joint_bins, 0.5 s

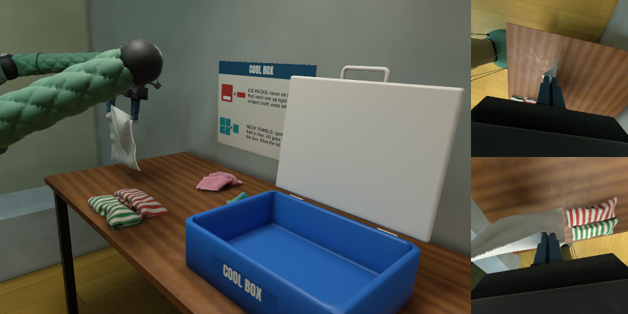R joints 121 36 -108 100 -59 89 68, 743 -117 286, -12 2 -99, -15 -99 0, 3. L joints 113 34 -98 94 115 -99 -40, 774 112 285, -15 3 -99, 98 -16 -15, 3. Torso joints 532. Camera -76 -1317 525, 74 61 -27, 64 -77 3

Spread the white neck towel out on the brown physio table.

139 137 132 160 136 124 151 0 138 144 131 163 138 129 148 2 128
